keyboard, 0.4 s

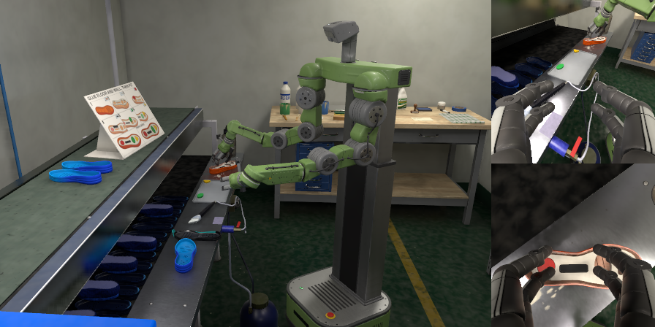R -158 810 2370, -36 88 31, 66 1 75, 57, tips 18 -37 147, 18 36 146, -18 38 147, -18 -36 146. L -63 687 1711, -33 44 84, 93 0 36, 55, tips 19 36 147, 18 -36 147, -18 -36 146, -18 36 147. Base. Camera 869, 0 33 94, 100 1 0

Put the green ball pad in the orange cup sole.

R> a3 r10 w1 k8 l9 L> x1
